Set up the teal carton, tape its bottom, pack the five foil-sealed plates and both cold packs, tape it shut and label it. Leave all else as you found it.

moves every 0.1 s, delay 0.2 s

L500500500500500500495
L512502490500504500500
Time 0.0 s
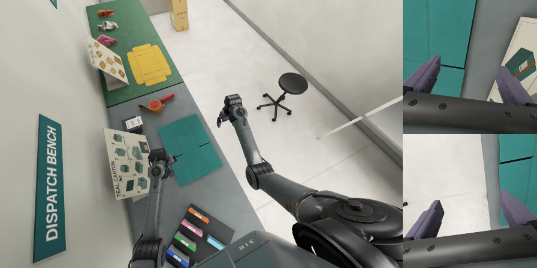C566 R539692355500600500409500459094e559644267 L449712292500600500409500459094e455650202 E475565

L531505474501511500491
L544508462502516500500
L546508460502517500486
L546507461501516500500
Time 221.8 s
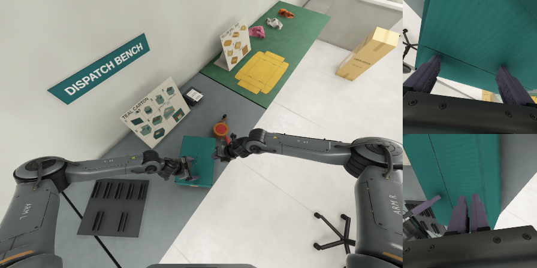C565 R521683304455589508589545492004e609582271 L491694288551585515471500596094e388601264 E500564

R529526551516488487540
R529528550516491487526
R528529549515494487524
R526532548513497486500
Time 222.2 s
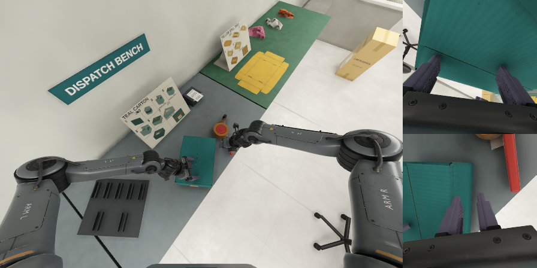C565 R535695326473594522596524516041e600584276 L491694288551585515471500596094e388601264 E500564

R523533543511499486500e464520510
R513521525507500491500
R505507508
hold
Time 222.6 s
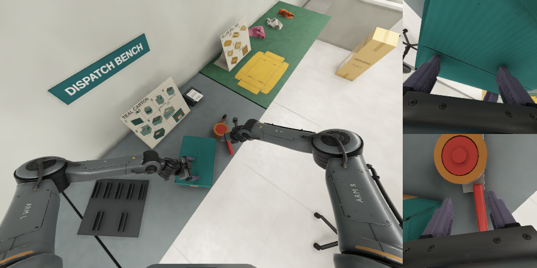C565 R545708346491592538597501523058e588591279 L491694288551585515471500596094e388601264 E500564

hold
hold
hold
hold
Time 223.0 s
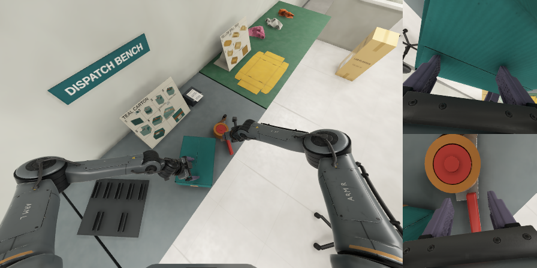C565 R546708346491592538598500522058e588592279 L491694288551585515471500596094e388601264 E500564

hold
R501501499
R501502499
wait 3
R500516499e496516496
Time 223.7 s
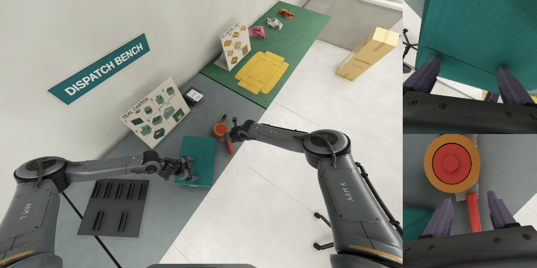C565 R546709346491592538598500522058e588592279 L491694288551585515471500596094e388601264 E500564

R501532499500501500491e489529493
R501536497e484530493
R500531499
R501525499
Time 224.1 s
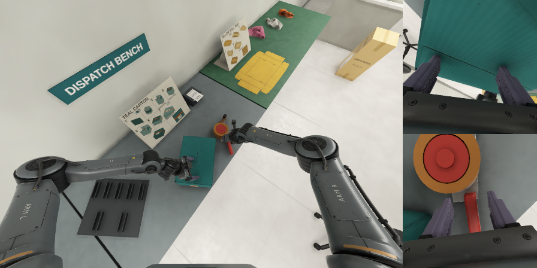C565 R546719346492592538598500521058e584601277 L491694288551585515471500596094e388601264 E500564

R501518499500500500460
R501508500500500500460
R500503499500500500465
hold
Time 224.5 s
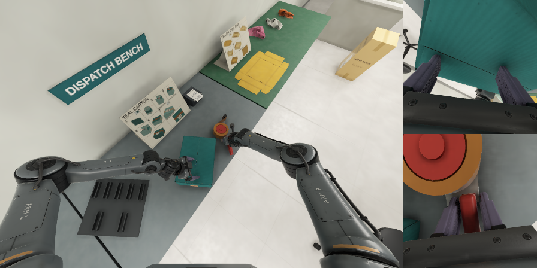C565 R546727346492592538598500521026e578608275 L491694288551585515471500596094e388601264 E500564

R499500499
R499496499
R500490499
R501481501
R501475501
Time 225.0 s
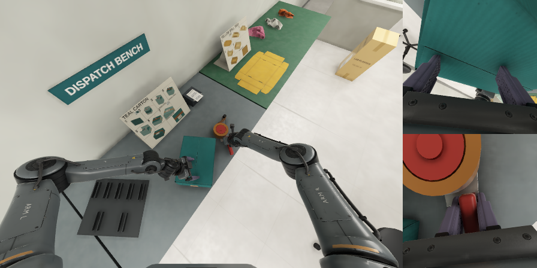C565 R546726346492592537598500521026e579606276 L491694288551585515471500596094e388601264 E500564

R501470500
R500470500
R500481501
R500494500
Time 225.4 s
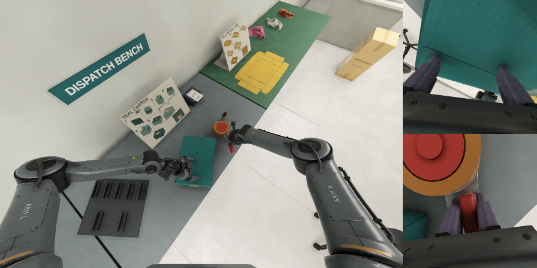C565 R546715346492592538598500521026e587598278 L491694288551585515471500596094e388601264 E500564

hold
hold
hold
hold
R492487501494508507500
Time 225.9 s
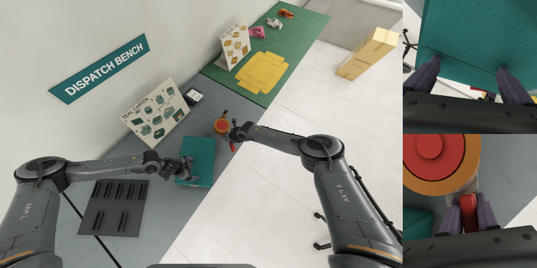C565 R546712346492592537598500521026e587597278 L491694288551585515471500596094e388601264 E500564

R484474503486516514500
R481467506483519517500
R481468504482519517500
R480467504483519516500
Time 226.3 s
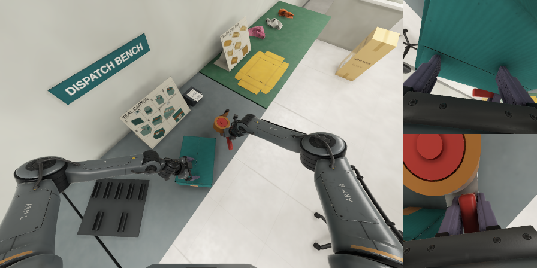C565 R540704347482596523598518500026e586594279 L491694288551585515471500596094e388601264 E500564

R480467505483519516500
R480467505483518516500
R480467505483518516500
R480467506483519516500
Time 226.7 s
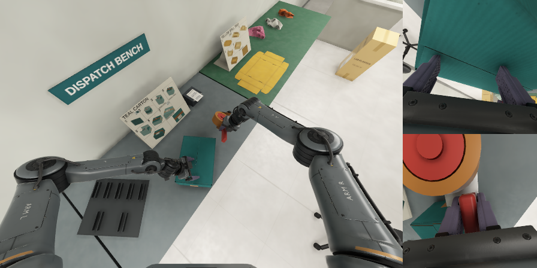C565 R530688349460591502584538461026e579592282 L491694288551585515471500596094e388601264 E500564

R481467507482519516500e472496506
R480467507483518516500e469496506
R480467508483518516500e476497502
R480467508483519516500e485498501
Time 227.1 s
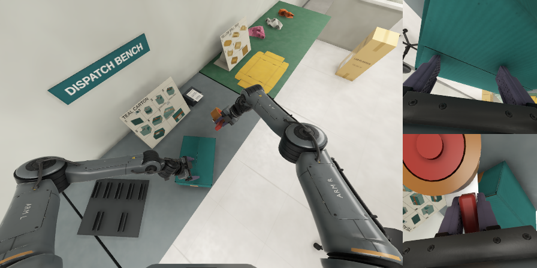C565 R523675352440580494561541432026e567590284 L491694288551585515471500596094e388601264 E500564

R479468508483518515500e491498502
R475471508482518516500
R472478508482519516500e495505499
R468492506483519516500e495513496
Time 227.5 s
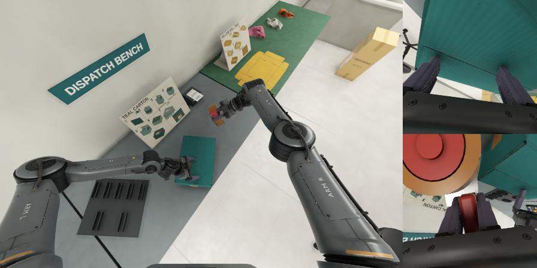C565 R511659356419558495525526407026e561589285 L491694288551585515471500596094e388601264 E500564

R468506503483518516500e495521494
R469514502482519516500e496526491
R473518500483518515500e502528489
R482513492490511509500e517526489
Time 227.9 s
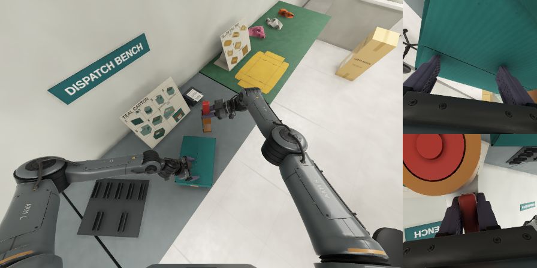C565 R498661357408538505497505400026e559597282 L491693288551585515471500596094e388601264 E500564

R492505483498504502500e532529486
R499497480503500499500e539534479
R501496476504499500500
R500498477
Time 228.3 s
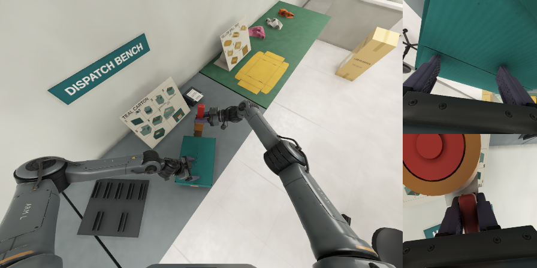C565 R493664352406532513486498401026e571611275 L491694288551585515471500596094e388601264 E500564

hold
R499501493
hold
R498501494496499500500
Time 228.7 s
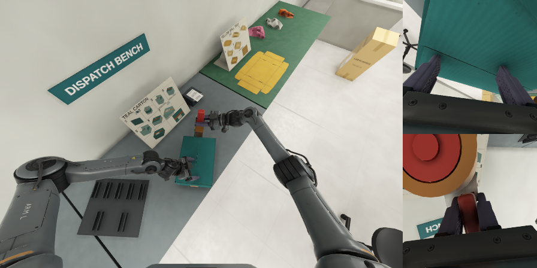C565 R493663348406531514486502401027e577618269 L491694288551585515471500596094e388601264 E500564

hold
hold
R499489495
R499477495
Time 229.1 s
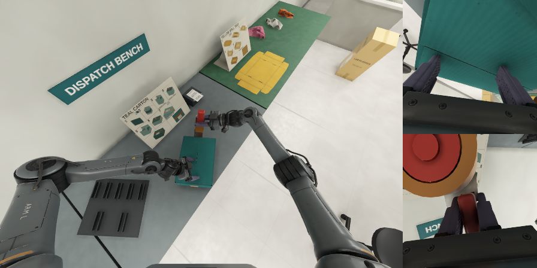C565 R493663347406532514486503401027e577619268 L491694288551585515471500596094e388601264 E500564

R499472495
R499473495
R498476496
R499479496
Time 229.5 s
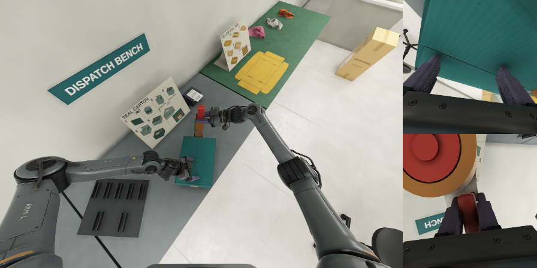C565 R493651347406532514486502401027e581618267 L491694288551585515471500596094e388601264 E500564

R498483493498499500500
R498489490500499500500
R499495492
R500502494
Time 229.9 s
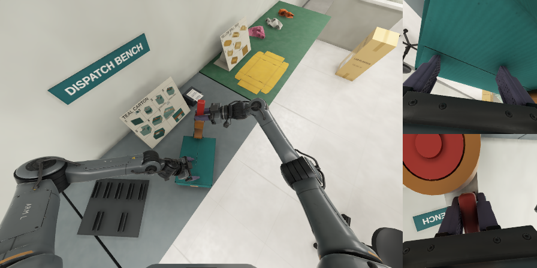C565 R493644345406532512487500401026e583618267 L491694288551585515471500596094e388601264 E500564

R499507495502500500500
R499508495
R499506492503500499500
R499503487505500499500
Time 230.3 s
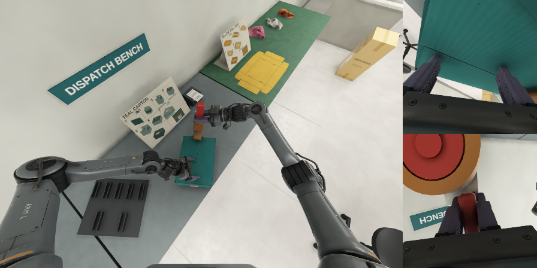C565 R492647343406532513487502401026e584621264 L491694288551585515471500596094e388601264 E500564

R498503473507500499500
R496503462509500499500
R497504471506500499500
R499504488
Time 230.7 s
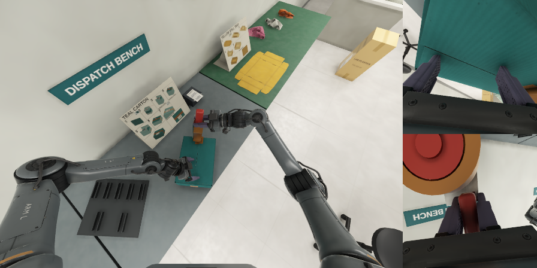C565 R491647333407531517486513402026e590628255 L491694288551585515471500596094e388601264 E500564

hold
hold
R499505492501499499500 L499494499
R499505486502499499500 L496484502500502501500e496487504
